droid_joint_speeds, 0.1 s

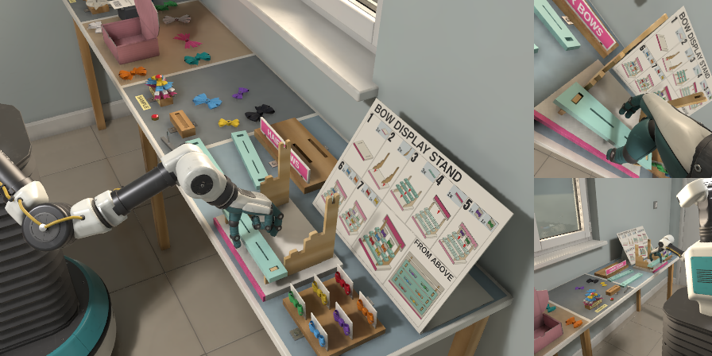R joints 36 48 85 39 -73 -9, 570 -563 817, 3 -22 -98, 100 1 3, 67, tips 15 2 124, 24 83 126, 6 84 125, -10 41 59, -22 41 53. Torso joints 207. Base. Camera 179 -1372 1735, 35 68 -64, 89 -46 0

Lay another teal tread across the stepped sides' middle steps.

[0.00, 0.00, 0.00, 0.00, 0.00, 0.00, 0.35, 0.000, 0.000, 0.000, 0.000, 0.000, 0.000, 0.000, 0.000, 0.000, 0.000, 0.000, 0.000, 0.000, 0.000, 0.000, 0.000, 0.000, 0.000, 0.00]
